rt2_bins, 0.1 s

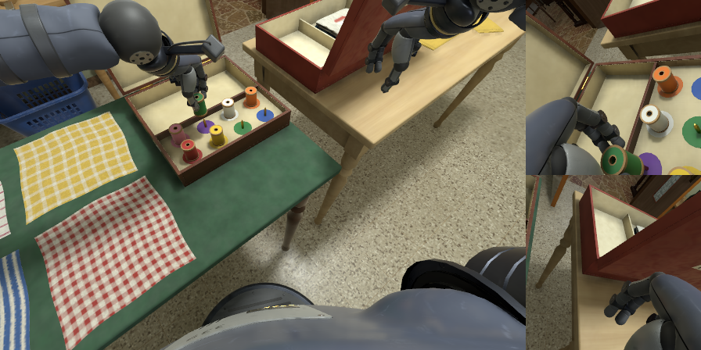R 470 -320 1013, 0 0 -100, 100 -9 0, 44, tips 15 17 124, 24 76 125, 6 76 125, -10 40 66, -22 39 60. L 566 40 939, -1 0 -100, -95 31 1, 24, tips 15 -28 124, 23 -67 125, 6 -67 125, -10 -43 56, -22 -42 51. Base. Head -12 58. Camera 118 -15 1304, 52 -11 -85, -21 -98 0

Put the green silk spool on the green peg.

0 128 128 128 128 128 128 139 128 128 128 128 128 128 128 128 128 128 128 128 128 128 128 126 112 128 128 129 122 230 128 128 128 128 128 128 128 128 128 128 128 128 128 128 128 128 128 128 128 128
